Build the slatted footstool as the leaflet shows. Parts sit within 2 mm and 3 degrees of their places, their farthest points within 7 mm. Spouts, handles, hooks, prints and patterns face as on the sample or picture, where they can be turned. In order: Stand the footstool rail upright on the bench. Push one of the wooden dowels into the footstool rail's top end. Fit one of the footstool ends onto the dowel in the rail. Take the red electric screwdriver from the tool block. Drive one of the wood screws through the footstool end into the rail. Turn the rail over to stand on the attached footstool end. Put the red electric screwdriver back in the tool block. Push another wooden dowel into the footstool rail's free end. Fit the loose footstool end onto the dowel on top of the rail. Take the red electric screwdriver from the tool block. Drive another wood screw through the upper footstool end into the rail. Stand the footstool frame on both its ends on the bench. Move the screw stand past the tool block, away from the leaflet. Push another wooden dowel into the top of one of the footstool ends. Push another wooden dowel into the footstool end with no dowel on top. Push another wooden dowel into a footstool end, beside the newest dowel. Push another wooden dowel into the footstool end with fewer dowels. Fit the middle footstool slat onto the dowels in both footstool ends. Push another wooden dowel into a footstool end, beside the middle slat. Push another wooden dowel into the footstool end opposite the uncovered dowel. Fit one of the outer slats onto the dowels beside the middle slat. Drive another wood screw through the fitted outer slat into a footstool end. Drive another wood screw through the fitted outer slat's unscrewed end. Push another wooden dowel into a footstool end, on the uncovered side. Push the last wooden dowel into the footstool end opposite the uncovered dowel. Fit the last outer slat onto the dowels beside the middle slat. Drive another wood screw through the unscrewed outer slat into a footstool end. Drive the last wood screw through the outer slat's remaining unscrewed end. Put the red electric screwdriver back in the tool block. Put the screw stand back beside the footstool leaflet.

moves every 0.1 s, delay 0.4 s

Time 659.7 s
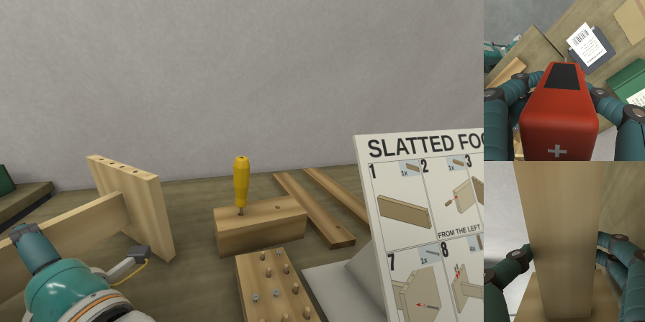C522 R432550292414501551501600500062t500459645i512539646m488539647e545550221 L369483241499600497416500554035t500524643i512473646m488472646e373446171 E500522

hold
hold
hold
R500500500500500500500
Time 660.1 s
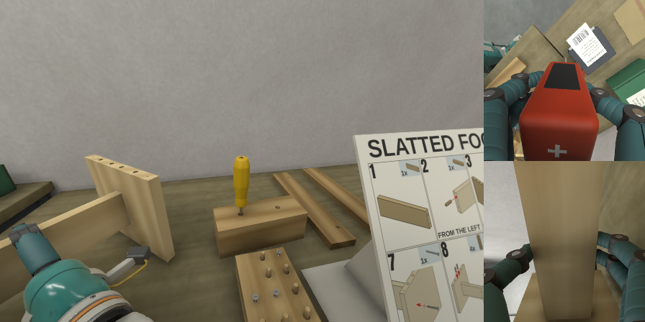C522 R432550292414500551500600500062t500459645i512539646m488539647e545550221 L369483241499600497416500554035t500524643i512473646m488472646e373446171 E500522

R500502500
R500503499500500499500
R501504499
R501503500
R501502500500500500500e498500498
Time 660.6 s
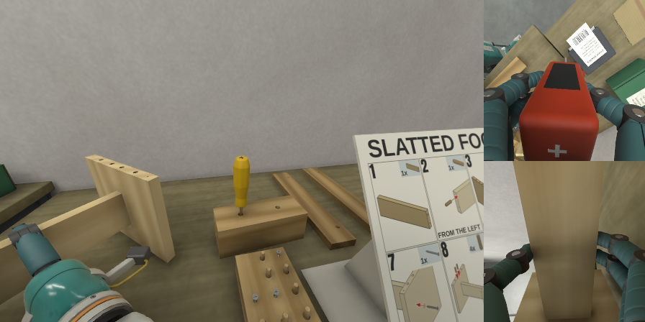C522 R432550292414500551500600500062t500459645i512539646m488539647e545550221 L369482240499600497416500554035t500524643i512473646m488472646e373446171 E500522

R500500500
hold
hold
hold
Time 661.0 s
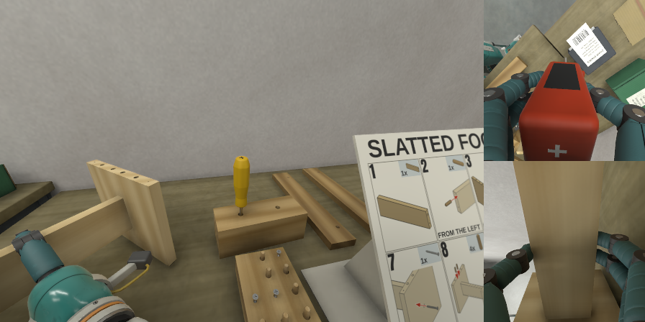C522 R432553292414501551501600499062t500459645i512539646m488539647e545550221 L369482240499600497416500554035t500524643i512473646m488472646e373446171 E500522

hold
R501501500
R501504500
R500505499500500499500
R500506499
hold
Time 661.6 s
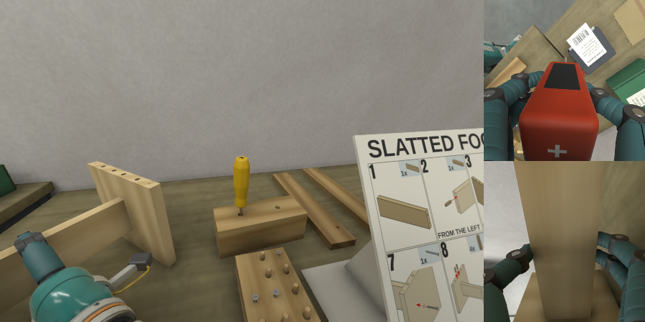C522 R432553292414501551501600499062t500459645i512539647m488539647e545550220 L369482240499600497416500554035t500524643i512473646m488472646e373446171 E500522

R500506500
hold
R501506500
hold
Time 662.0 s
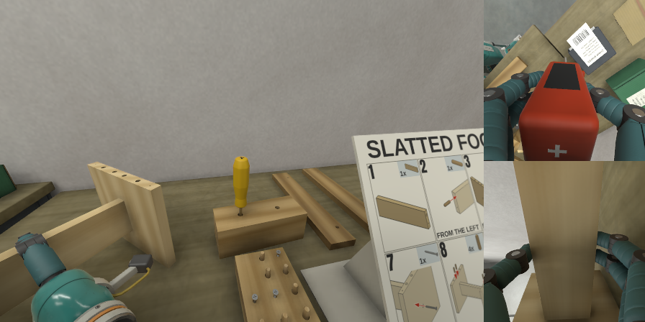C522 R431554292414500551500600500062t500459645i512539647m488538647e545550221 L369482240499600497416500554035t500524643i512473646m488472646e373446171 E500522

hold
R500499500500500500500
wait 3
R500498500
hold
hold
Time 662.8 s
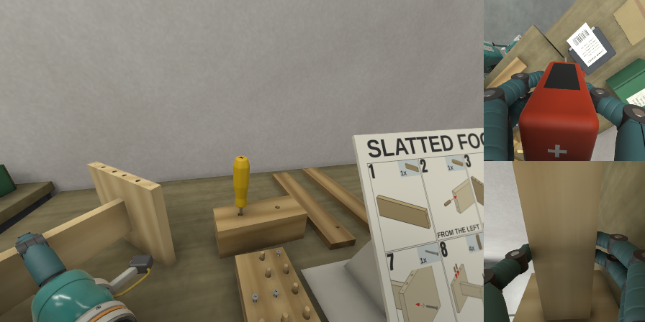C522 R432554292414500551500600499062t500458645i512538647m488538647e545550221 L369482241499600497416500554035t500524643i512473646m488472646e373446171 E500522

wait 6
R500500500t500530493i500473494m500474494
Rt500503500i500497500m500497500
Rt500499500i500501500m500501500
Rt500497500i500502500m500502500
Rt500496500i500502500m500502500
Rt500493500i500507500m500507500
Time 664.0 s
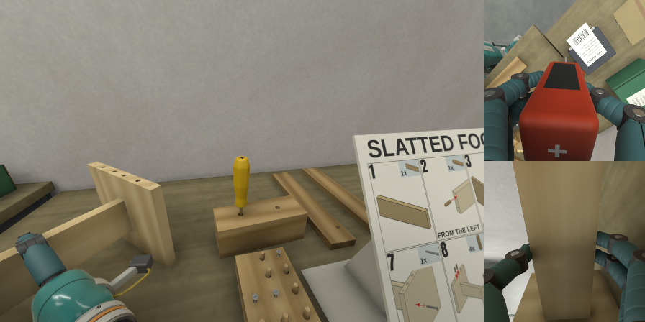C522 R431554292414500551500600499063t500458645i512538647m488538647e545550221 L369482240499600498416500554035t500524643i512473646m488472646e373446171 E500522

Rt500490501i500512500m500513500
Rt500493501i500510500m500510500
Ri500505500m500505500
hold
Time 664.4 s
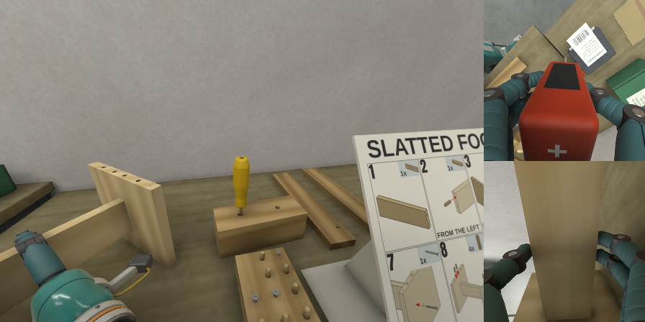C522 R431554292414500551500600500070t500455645i512542647m488542647e545550221 L369482240499600498416500554035t500524643i512473646m488472646e373446171 E500522

hold
hold
R501501500 Lt500457475i500540482m500540481
R500504500500500499500
R500505500500500498500
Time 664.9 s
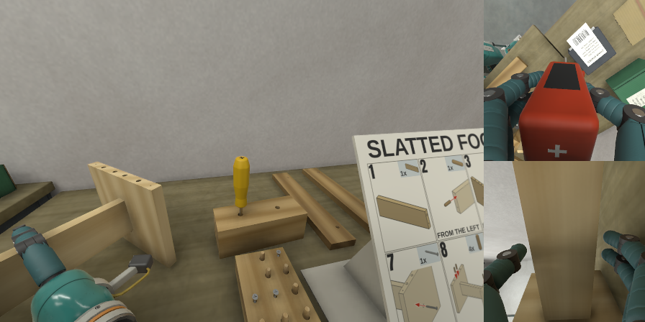C522 R431554292414500551500600500088t500447646i512552647m488552647e545550221 L369482240499600497416500554035t500524643i512473646m488472646e373446171 E500522

hold
hold
hold
R503498498t500492500i500508500m500508500
R508497495500500501500t500487500i500513500m500513500
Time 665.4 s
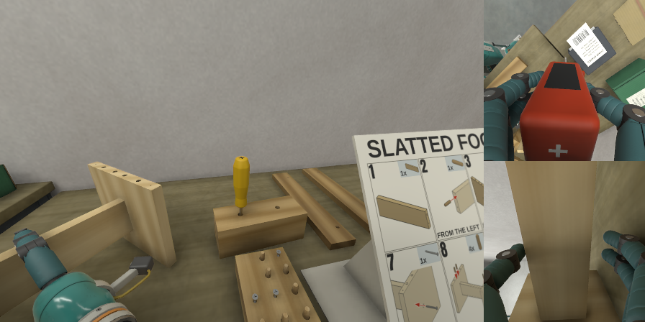C522 R432555292414502551502600499088t500447646i512552647m488552647e545550221 L369482240499600497416500554035t500524643i512473646m488473646e373446171 E500522

R514496492
R519493488500499501500
R525485485
R529475484
R529465492500499496500
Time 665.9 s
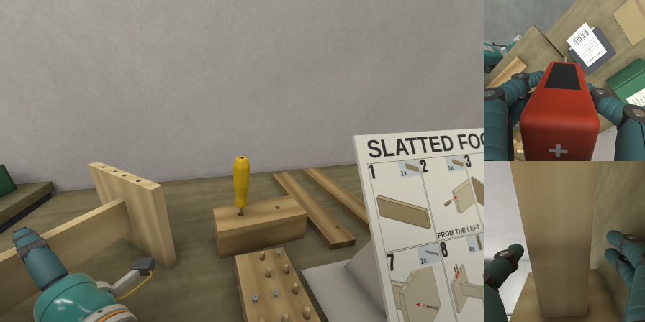C522 R433555291414502551502600500101t500441646i512558647m488558647e547551220 L369482240499600498416500554035t500524643i512473646m488473646e373446171 E500522

R529457501499499492500
R527454509499499489500
R526453513499499487500
R526453515499499486500e488496530
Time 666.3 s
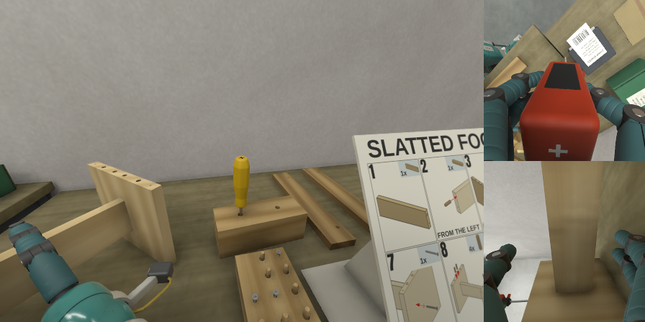C522 R443548285414501550501600499114t500434646i512565647m488565647e554553210 L369482240499600497416500554035t500524643i512473646m488473646e373446171 E500522

R526455514498499486500e490493543
R526454514498499487500e487489550
R526453515499498486500e481483554
R526455514499498486500e482475560
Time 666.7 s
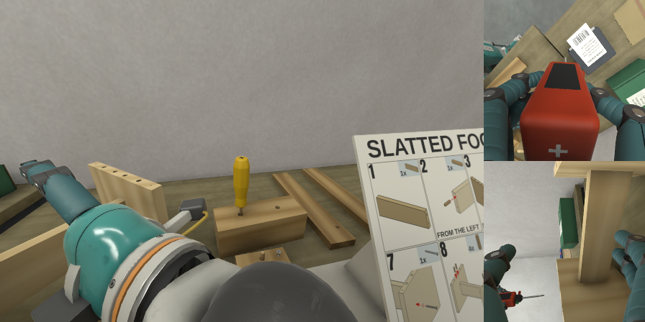C522 R454532287414513549514599498114t500434646i512565647m488565647e550553207 L369482240499600498416500554035t500524643i512473646m488473646e373446171 E500522

R527456514498498485500e487468565
R531465514498498483500e495464563
R535473514498497482500e503462558
R538485513497496482500e513466548
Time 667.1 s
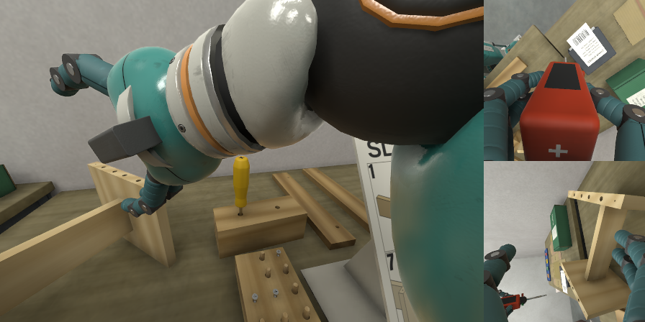C522 R467510294418533547536593497114t500434646i512565647m488565647e544548228 L369482240499600497416500554035t500524643i512473646m488473646e373446171 E500522

R538493512496495482500e536467545
R539497511496495482500e559462544
R540498511496495482500e565458538
R540499511496494482500e559457528
